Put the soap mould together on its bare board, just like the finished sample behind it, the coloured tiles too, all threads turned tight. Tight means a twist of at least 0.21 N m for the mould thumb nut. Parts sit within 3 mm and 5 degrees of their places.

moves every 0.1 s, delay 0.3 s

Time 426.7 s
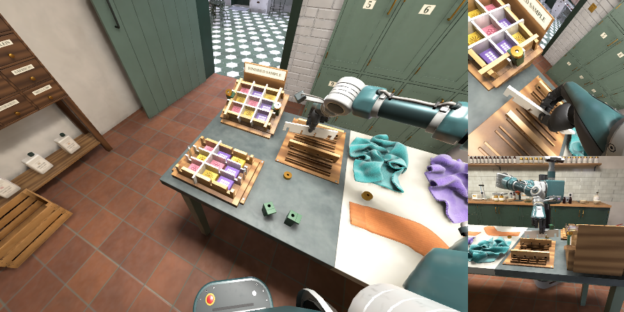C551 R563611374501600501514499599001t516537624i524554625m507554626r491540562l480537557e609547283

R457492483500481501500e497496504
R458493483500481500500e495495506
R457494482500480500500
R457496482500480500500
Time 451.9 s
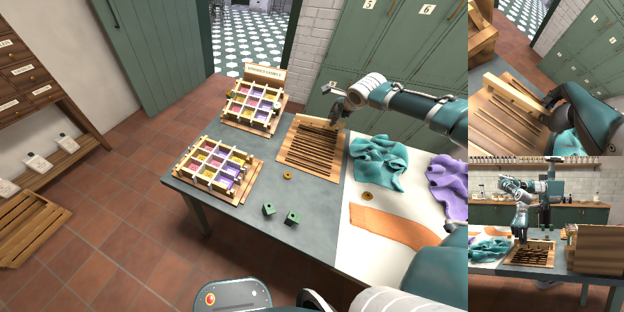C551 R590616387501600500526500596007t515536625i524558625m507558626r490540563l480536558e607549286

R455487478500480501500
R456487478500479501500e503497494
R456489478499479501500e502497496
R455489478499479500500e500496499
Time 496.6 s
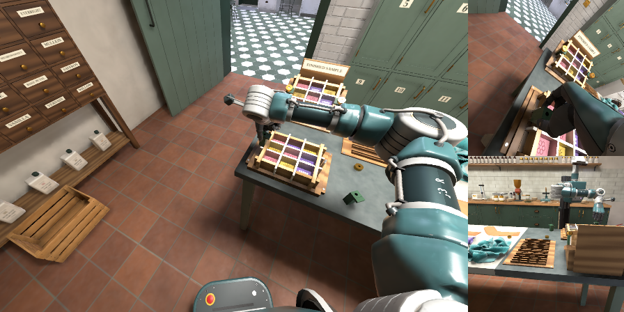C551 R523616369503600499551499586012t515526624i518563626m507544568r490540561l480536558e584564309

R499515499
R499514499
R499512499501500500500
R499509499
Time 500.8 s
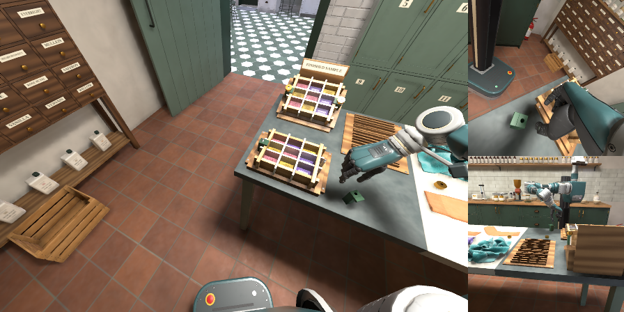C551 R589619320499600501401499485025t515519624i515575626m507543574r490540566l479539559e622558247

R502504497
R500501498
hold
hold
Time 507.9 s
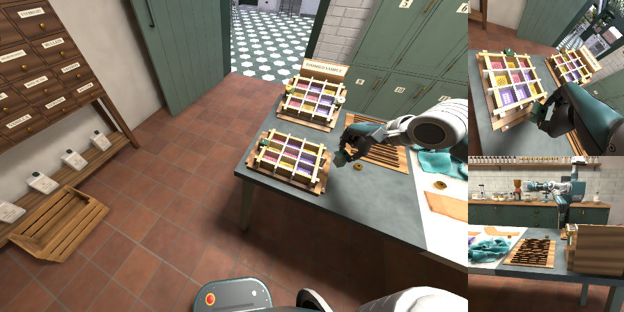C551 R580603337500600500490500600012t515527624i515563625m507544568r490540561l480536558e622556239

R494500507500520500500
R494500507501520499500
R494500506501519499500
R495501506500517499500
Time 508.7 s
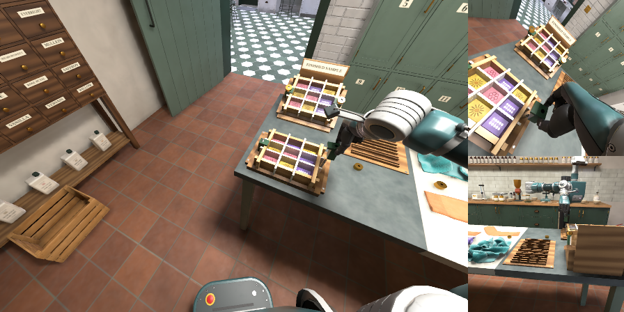C551 R577604343500600501538499592012t515527624i515563625m507544568r490540561l480536558e621558254

R499501499
hold
R500499499500501499500
R499499499
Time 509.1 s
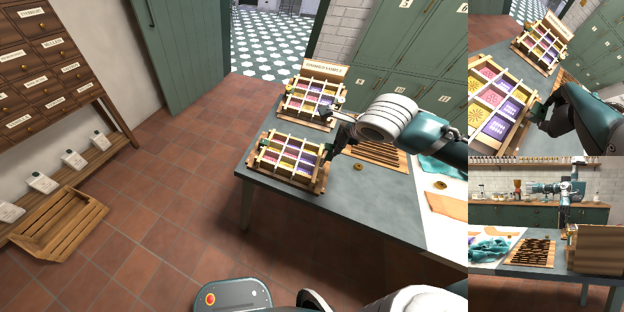C551 R576606343500600500541500591012t515527624i515563625m507544568r490540561l480536558e620559256

R499499499500500500500
hold
hold
hold
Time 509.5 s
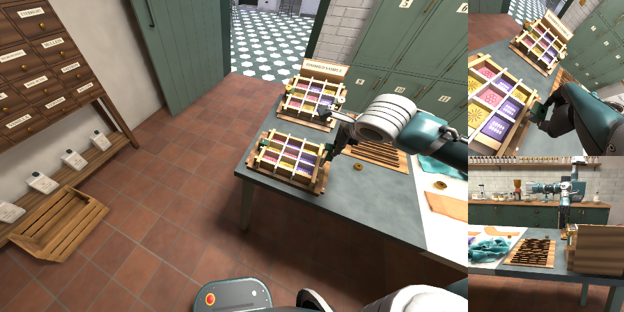C551 R577606343501600500542500591012t515527624i515563625m507544568r490540561l480536558e620559256

R499501499503500502500
R500504499505499504500
R501506498
R500506498
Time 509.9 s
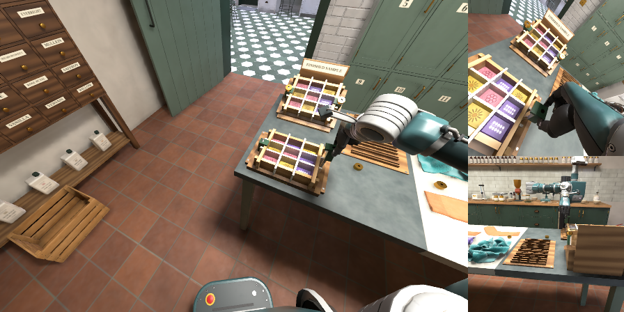C551 R577606343499600501542499591012t515527624i515563625m507544568r490540561l480536558e621559255

R498506499501500501500
R498506500
R499507499500500500500
R499509499
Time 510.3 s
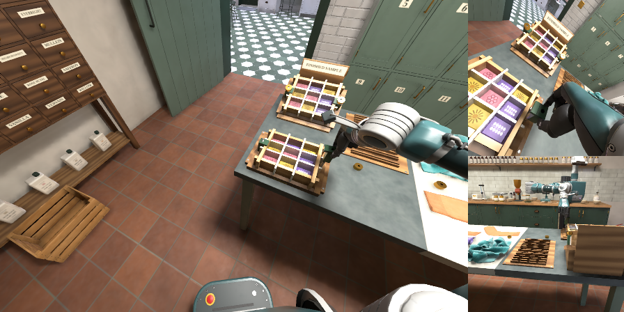C551 R577609343496600505541497591012t515527624i515564625m507544568r490540561l480536558e621558253

R499510499
R498511498
R498508498
hold
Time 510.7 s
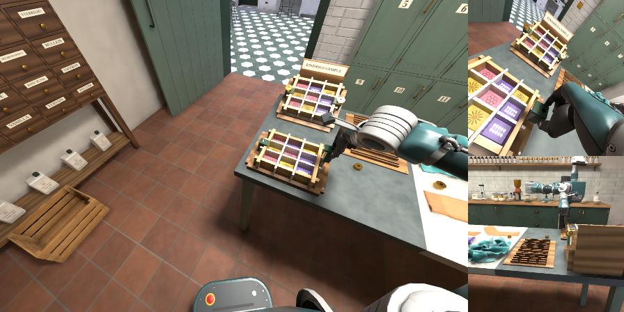C551 R577610344496600505541497591011t514527624i515564625m507544568r490540561l480536558e621559253

R499500499
hold
hold
R498500499499501498500
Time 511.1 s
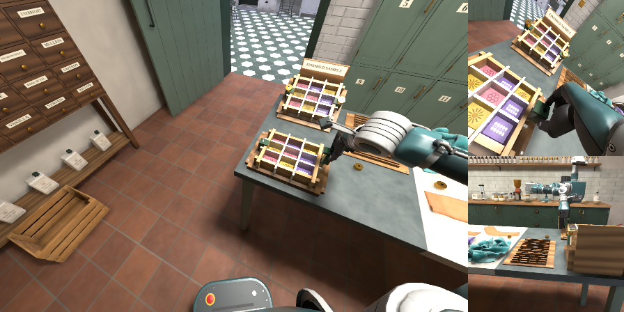C551 R577613343496600505541497591011t515527624i515564625m507544568r490540561l480536558e621559253

R498501499499502497500
R498502500499502497500
R499503499
R499503499
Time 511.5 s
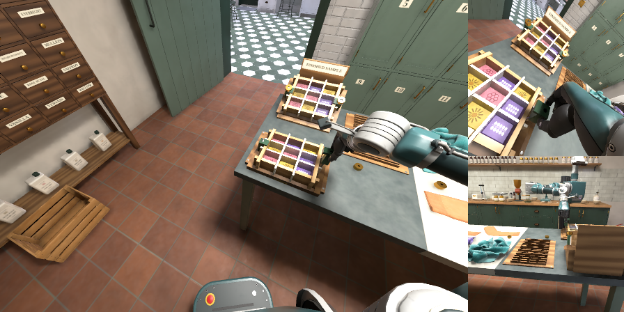C551 R577613343499600504542497591011t515527624i515564625m507544568r490540561l480536558e621559254

R499503499
R499502499
hold
R499500499
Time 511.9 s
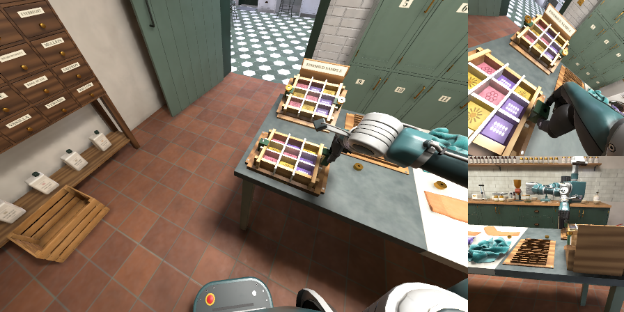C551 R577615343499600503543497590011t515527624i515564625m507544568r490540561l480536558e620560255

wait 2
R500503499501499502500
R500507498502498503500
R501512498
R500515499501499501500
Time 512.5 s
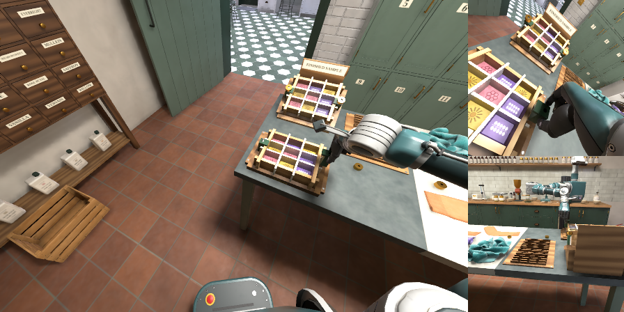C551 R577615343499600503543497590011t515527624i515564625m507544568r490540561l480536558e621560255

R499516499
R500513499
R500510499
R500506499
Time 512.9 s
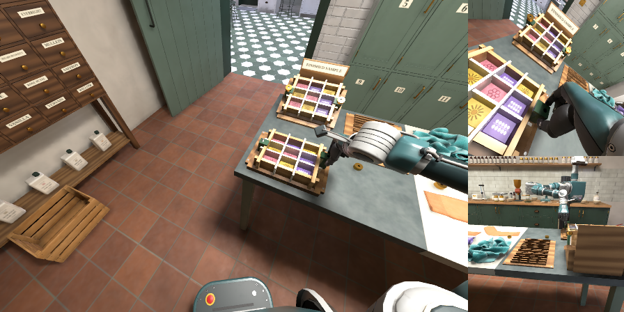C551 R577621343496600505541497591012t515527624i515563625m507544568r490540561l480536558e621560254

R500503499
R500502500
hold
hold
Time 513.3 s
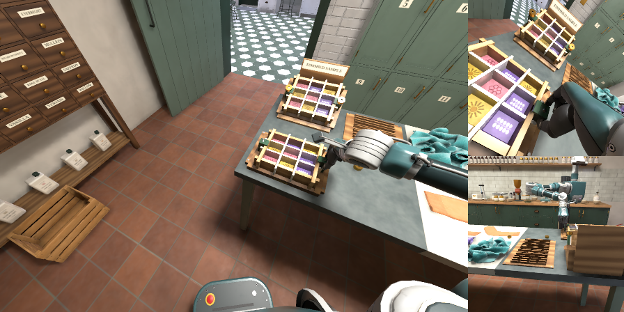C551 R577625343496600505541497591012t515526624i515563625m507544568r490540561l480536558e621560254

hold
R499501499
R499502499500501500500
R500503499
R500503499500501500500
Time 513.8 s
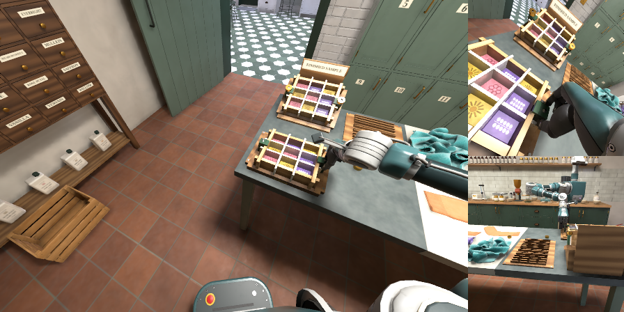C551 R577625344496600505541497591012t515526624i515563625m507544568r490540561l480536558e621560255

R499503499
hold
R500501499
R500501499
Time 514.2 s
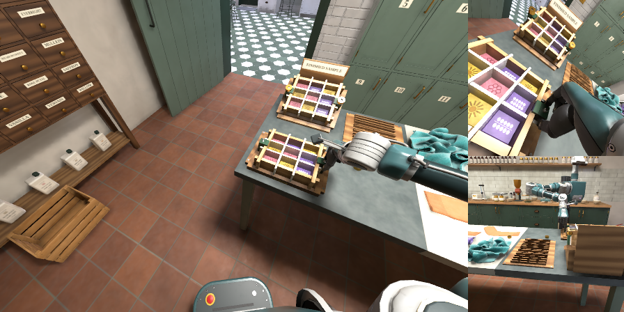C551 R577627343496600505542497591012t515526624i515563625m507544568r490540561l480536558e621561255

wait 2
Rt501513497i502488497l500500501
R499500499t501500500i500499500l500500501
Rt500499500i500501500l501500500
R499500499t500499500i500502500l501500500
Rt500499500i500502500
R499496499t500498500i500503500
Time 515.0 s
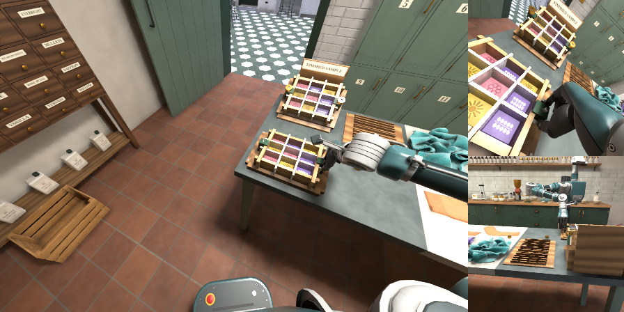C551 R577627343496600505542497591014t516524625i515563626m507544568r490540561l480536558e621561255

R499486499t499493499i499510499m500500502r500500502l500501500
R499474500t499494500l499502502
R498470499t500497500i500507500m499501504
R499474499t500501500m499500504r500500502l499502501
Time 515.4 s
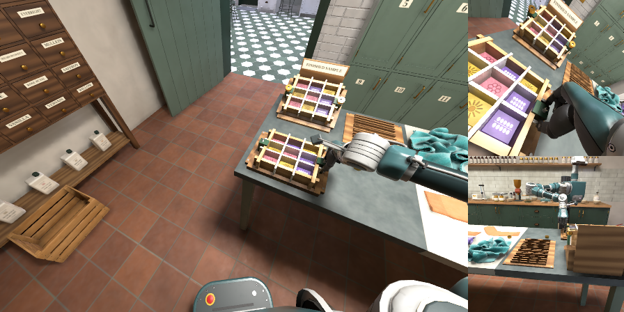C551 R577625343496600505542497591019t516521624i515568626m507543568r490540561l480536558e621560254

R499485499m500500504r500500502
Ri500499500m500500502r500500502
Rm500500501r500500502
hold
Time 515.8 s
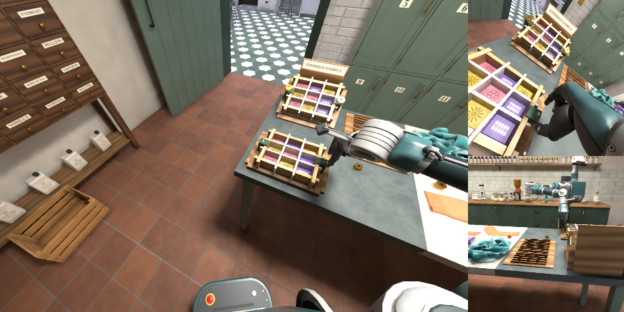C551 R577616343496600505542497591026t515518624i515575625m506544572r490540563l479538559e621559253

hold
Rt500499500i500502500m500500501
Rt500493501i501509501m500501510
Rt500482502i501520501m499512533
Rt500473500i507526500m499541548
Rt500476498i506522498m500555541
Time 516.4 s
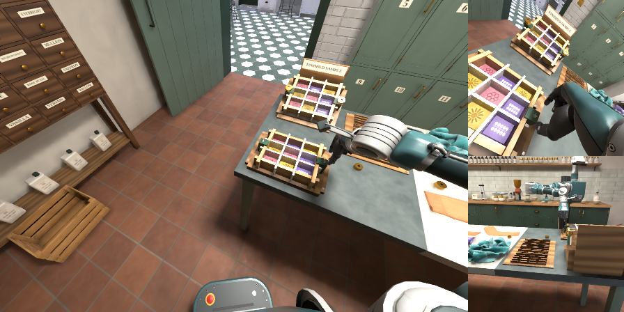C551 R577615343496600505542497591025t515519624i515575625m506543574r490540566l479538559e621559253

Rt500485497i503512498m501547519
Ri503505498m501529502
Ri502501500m501513499
hold
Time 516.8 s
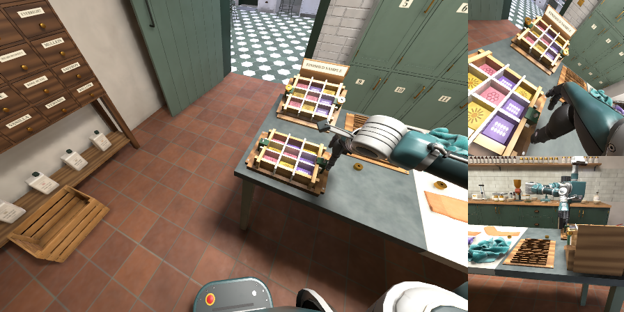C551 R577615343496600505542497591088t515492624i521603625m505587626r490540566l479538559e621559253

R505497498t500506501i501491501m500491500
R515494497t500511501i500485501m500488500
R531493495499499499500t500513501i500486501m500489500
R545495493499498499500t500513500i500489500m500490500e504493468
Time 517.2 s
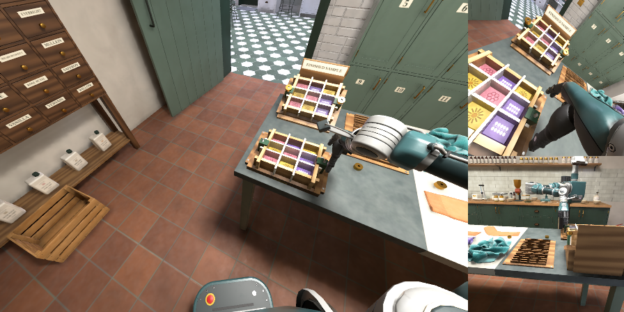C551 R577615343496600505542497591096t515489623i523604625m506604626r490540566l479538559e621559252

R555499491499498500500t500512500i500488500m500488500e503494464
R558501490500498500500t500513500i500489500m500488500
R559503491500497499500t500513500i500489500m500488500
R558505490499497499500t500510500i500495500m500493500
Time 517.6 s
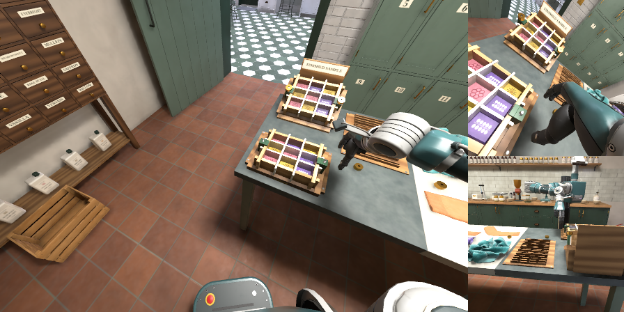C551 R591613342497600504540498591071t515503624i523588626m506591625r490540566l479538559e622556241

R558505491t500503500i500495500m500495500
R558506491500498499500t500502500m500496500
R558507491500497499500m500498500e500502493
R558508491499497499500t500507499i500496499m500496499r500500499l500501499
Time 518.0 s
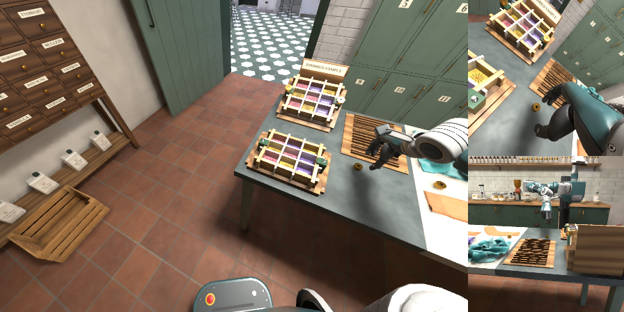C551 R618615338497600503537499593044t515517624i523576626m506577626r490540566l479538559e622554232

R557508492t500501500i500499500m500499500r499500500l500501500
R557511491499498499500t500501500i500501500
R557511491500497499500r500500501
R557512491500497499500t500499500
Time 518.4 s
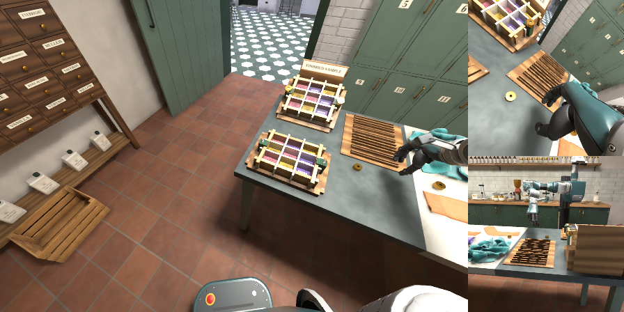C551 R639619335498600502534499594038t515520624i523573625m506574625r490540565l478539559e621555231

R554513492500497499500
R550513493
R541513494500498498500
R528512495
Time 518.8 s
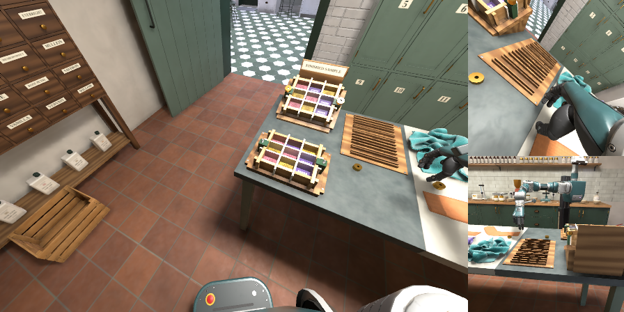C551 R663624332498600501531500595039t515520624i523574625m506574625r490540566l478539559e622557237

R514509497
R504504498
R500501499
hold
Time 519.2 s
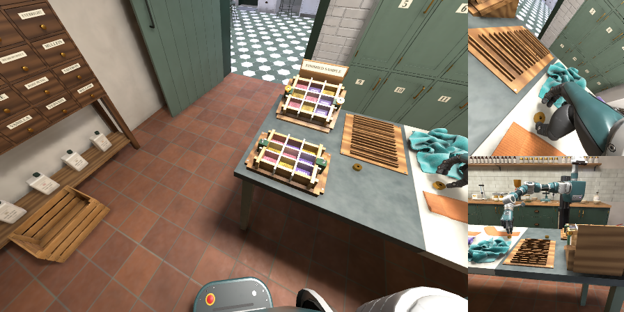C551 R678630330500600500529500596040t515519624i523574625m506574625r490540566l478539559e621559246

hold
hold
hold
hold
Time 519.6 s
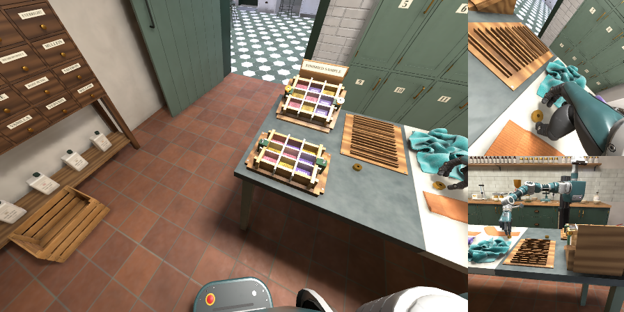C551 R680631330500600500529500596040t515519624i523574625m506574625r490540566l478539559e621559247

hold
hold
R497498498
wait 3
R498504498499498500500
R500509497
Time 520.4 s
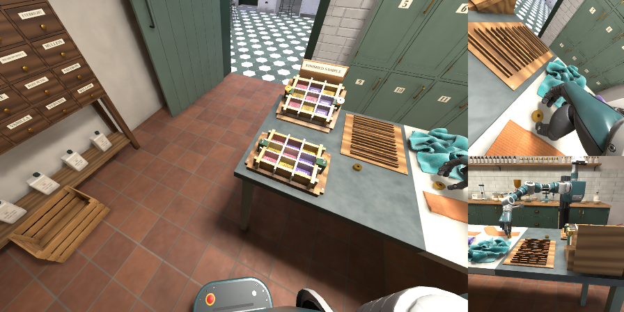C551 R679631330500600500529500596040t515519624i523574625m506574625r490540566l478539559e621559247

R500513498500498500500
R499513498
R498510498
R497506498
R498502499
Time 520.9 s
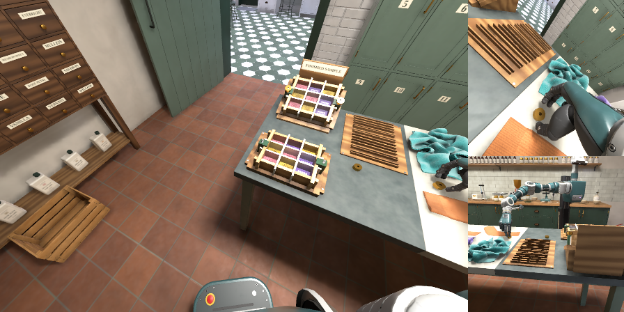C551 R680636329500600500526500596040t515519624i523574625m506574625r490540566l478539559e621560250

hold
hold
hold
Rt500505500i500495500m500495500
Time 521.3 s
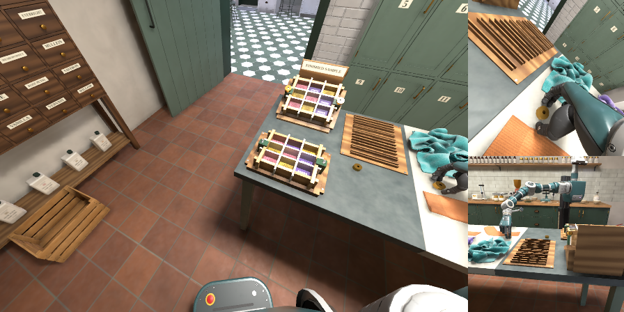C551 R680639329500600500526500596040t515519624i523574625m506574625r490540566l478539559e621561251

R497499499
Ri500495500m500495500
Rt500504500i500495500m500496500
Rt500503500
Rt500501500i500499500
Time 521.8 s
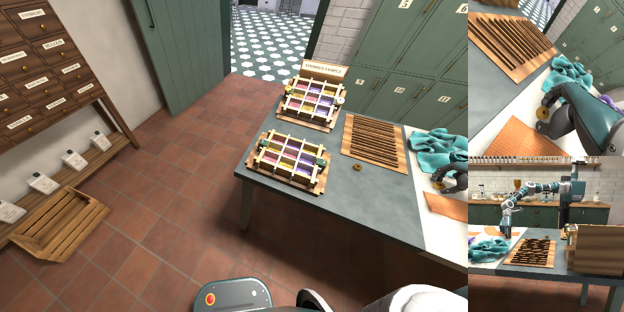C551 R680639330500600500526500596032t515523624i523570625m506570625r490540566l478539559e621561251

Rt500507499i500496499m500496499r500500499l501500499
Rt501513497i500493498m500493497r500500497l501500497
Rt501517496i499491498m500491497
Rt501513496i499493498m500493497r500500497
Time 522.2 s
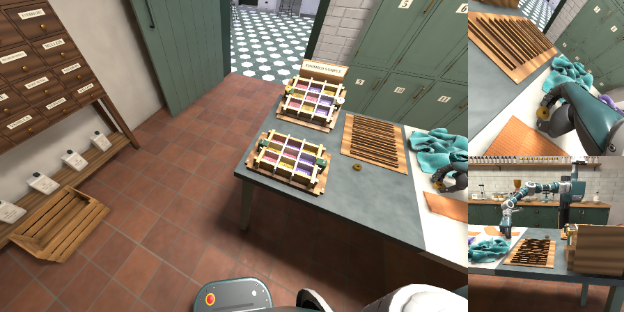C551 R680639330500600500526500596026t515526624i523567626m506567626r490540566l478539559e621561251

Rt501511497m500494498r500500497l501500498
Rl502498500
hold
hold
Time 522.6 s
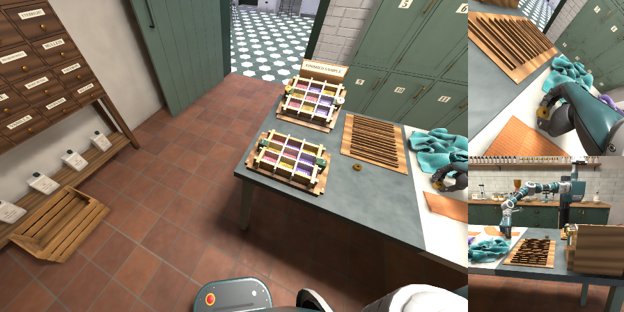C551 R680639330500600500526500596022t515528624i524565625m506565625r490540562l479539556e621561251

Rl501499501
Rl501499501
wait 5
R495488499500499500500
R490479500500497500500
R479477503500492500500
R468482506500487500500
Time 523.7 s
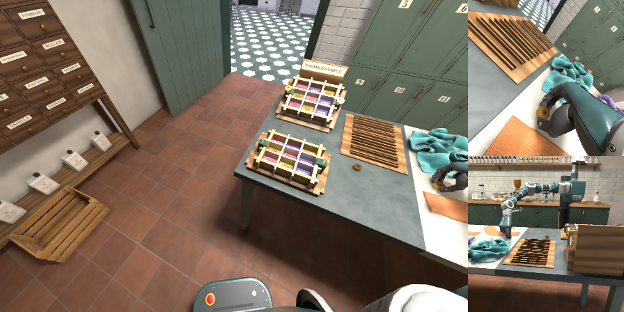C551 R680639330500600500526500596022t515528624i524565625m506564625r490540561l481537557e621560250

R459485509500483500500e501501489
R456486510500481500500
R453487511500480501500
R453488511500480501500
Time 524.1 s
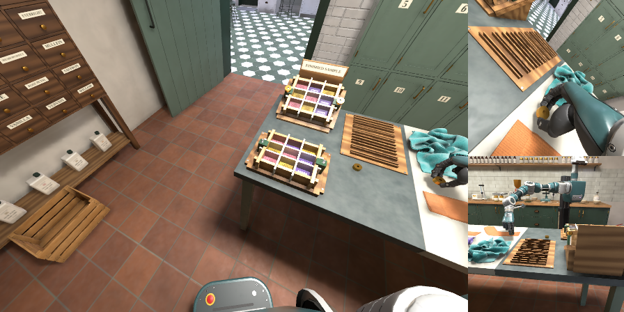C551 R671631332501600500514500599022t515528624i524565625m506564625r490540561l481537557e621559244

R453488511500480501500
R454488511500480500500
R454488510500480500500
R454489510500480501500
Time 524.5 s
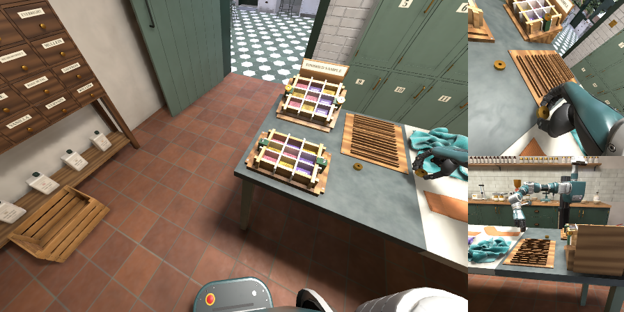C551 R653626336501600500486500599022t515528624i524565625m506564625r490540561l481537557e622558241

R454489511500480501500
R453489511500480501500
R453490511500479500500
R454490510500480500500
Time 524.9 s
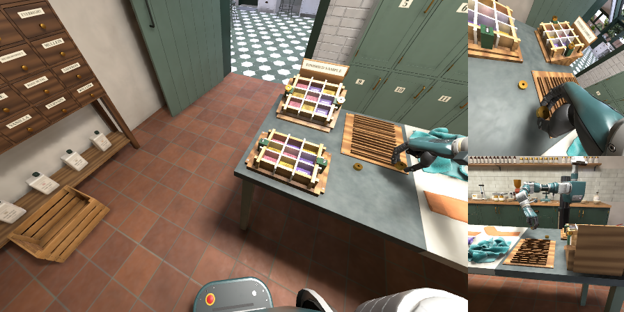C551 R635621341501600500459500591022t515528624i524565625m506564625r490540561l481537557e622558243

R455490511500480500500
R455490510500480501500
R454490511500480501500
R454491510500480500500
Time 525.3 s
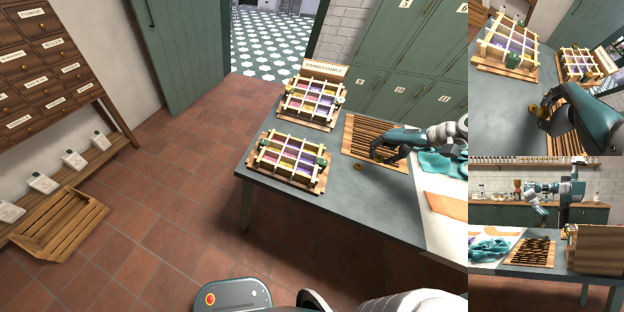C551 R616618345501600500435501576022t515528624i524565625m506564625r490540561l481537557e621558249

R454491511500480500500
R454492510500480500500
R454492511500480500500
R455493510500480500500
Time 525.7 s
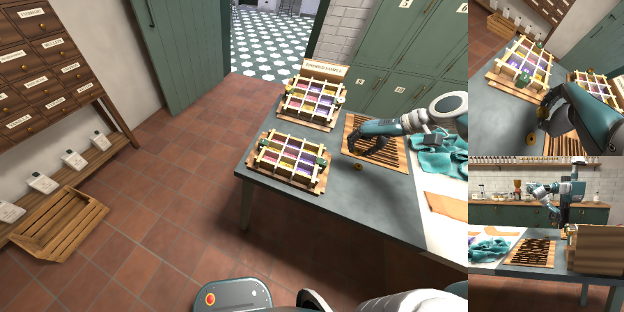C551 R598614350501600501416501555022t515528624i524565625m506564625r490540561l481537557e619559259

R455495510500480501500
R455496510500480501500
R454497511500480500500e483494537
R454498511500480500500e481491537
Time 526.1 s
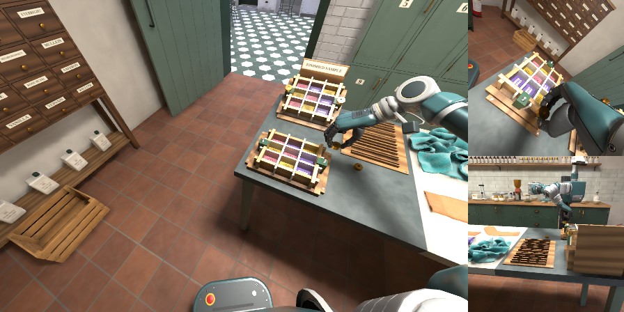C551 R580611354501600501404501529022t515528624i524565625m506564625r490540561l481537557e615560271

R454497511500480500500
R455499510500480500500
R455498510500480500500
R455499510500480500500
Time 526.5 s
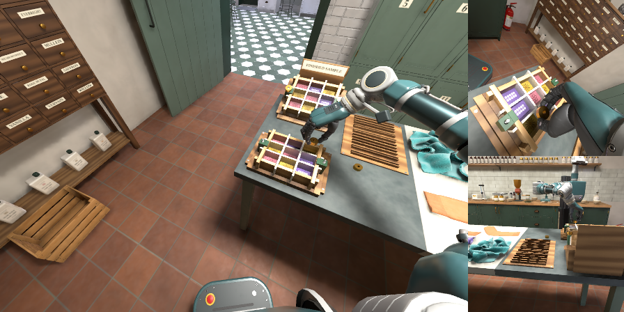C551 R562611359501600501400501501022t515528624i524565625m506564625r490540561l481537557e608558286

R454499510501480501500
R455500510501481501500
R458501509500482500500e463499531
R462502508500484500500
